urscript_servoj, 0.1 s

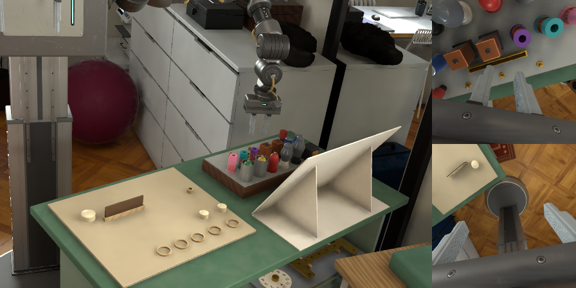R joints 131 11 -86 112 -84 41 -165, 382 -53 509, 0 0 -100, 0 -100 0, 110. L joints 34 98 -67 103 -57 -1 -95, 263 648 137, 0 1 -100, -20 -98 -1, 30. Torso joints 889. Base. Camera 1734 -133 925, -82 36 -46, 34 93 12
servoj([2.2814, 0.1857, -1.5005, 1.9508, -1.4684, 0.7208, -2.8832]) # right
rq_move(0) # right
servoj([0.5879, 1.7060, -1.1613, 1.7941, -0.9961, -0.0153, -1.6583]) # left
rq_move(185) # left
set_torso([0.889])
set_base([0.000, 0.000, 0.0000])

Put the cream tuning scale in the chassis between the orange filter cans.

servoj([0.6282, 1.6186, -1.0861, 1.8976, -1.1290, -0.1090, -1.2429]) # left
set_base([0.000, 0.000, 0.0001])
